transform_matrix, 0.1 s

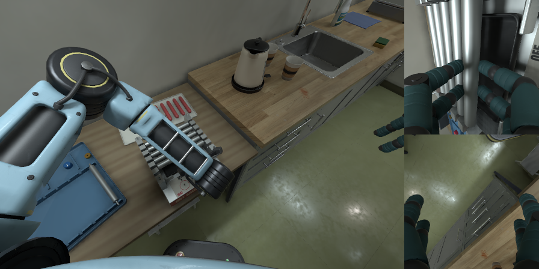R 327 -388 1071, 0 0 -100, 21 98 0, 112, tips 19 -66 131, 19 66 131, -19 66 131, -19 -66 131. L 410 96 827, 60 48 -64, -50 -40 -77, 13, tips 18 14 130, 19 -16 130, -19 -16 131, -19 14 130. Base. Camera 126 4 1344, 58 5 -81, 8 -100 0
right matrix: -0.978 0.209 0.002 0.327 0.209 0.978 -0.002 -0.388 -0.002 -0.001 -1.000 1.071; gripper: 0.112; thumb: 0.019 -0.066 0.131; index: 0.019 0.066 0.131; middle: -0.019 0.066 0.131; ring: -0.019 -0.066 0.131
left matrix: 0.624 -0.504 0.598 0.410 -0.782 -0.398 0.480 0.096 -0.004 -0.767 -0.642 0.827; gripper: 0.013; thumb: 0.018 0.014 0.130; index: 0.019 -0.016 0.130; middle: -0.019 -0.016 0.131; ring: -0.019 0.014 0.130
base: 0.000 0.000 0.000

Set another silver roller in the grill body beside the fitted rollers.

right matrix: -0.978 0.209 0.002 0.328 0.209 0.978 -0.002 -0.388 -0.002 -0.002 -1.000 1.071
left matrix: 0.624 -0.505 0.597 0.409 -0.782 -0.398 0.480 0.096 -0.005 -0.766 -0.643 0.826; gripper: 0.017; thumb: 0.018 0.017 0.130; index: 0.019 -0.019 0.130; middle: -0.019 -0.019 0.131; ring: -0.019 0.017 0.130
